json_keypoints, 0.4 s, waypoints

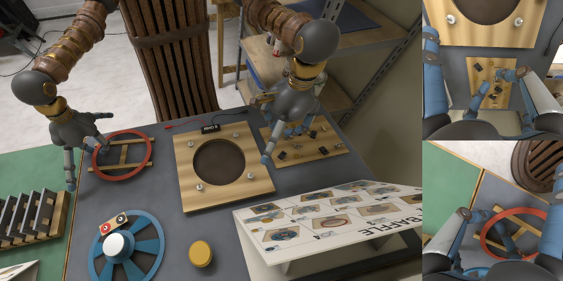R 350 -426 24, -1 0 -100, 50 86 0, 23, tips 0 -21 179, 146 0 158, 0 21 179, -146 0 158. L 578 158 102, 0 -1 -100, -80 -60 1, 26, tips 0 23 178, 136 0 166, 0 -23 178, -139 0 163. Base. Camera 860 -173 621, -53 18 -83, 39 92 -4
{"right": {"points": [351.2, -425.5, 143.8, 339.7, -444.1, 23.9, 361.3, -407.1, 23.7], "thumb": [0.0, -20.9, 178.9], "index": [145.6, 0.0, 157.7], "middle": [0.0, 21.5, 178.6], "ring": [-145.6, 0.0, 157.7]}, "left": {"points": [577.8, 159.1, 221.7, 559.3, 144.2, 101.8, 596.0, 171.6, 101.5], "thumb": [0.0, 23.0, 178.1], "index": [136.4, -0.1, 165.5], "middle": [-0.2, -22.5, 178.1], "ring": [-139.2, 0.2, 163.2]}, "base": [0.0, 0.0, 0.000]}

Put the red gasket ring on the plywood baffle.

{"right": {"points": [350.7, -425.5, 144.1, 345.1, -434.3, 24.1, 355.1, -417.0, 24.1], "thumb": [0.0, -12.2, 179.0], "index": [145.7, 0.0, 157.6], "middle": [0.0, 13.6, 178.7], "ring": [-145.7, 0.0, 157.6]}, "left": {"points": [641.3, 249.8, 224.0, 617.7, 244.1, 104.0, 664.9, 255.8, 104.0], "thumb": [0.0, 24.3, 178.8], "index": [145.0, -0.1, 158.5], "middle": [-0.2, -23.8, 178.5], "ring": [-145.7, 0.2, 157.7]}, "base": [0.0, 0.1, 0.000]}
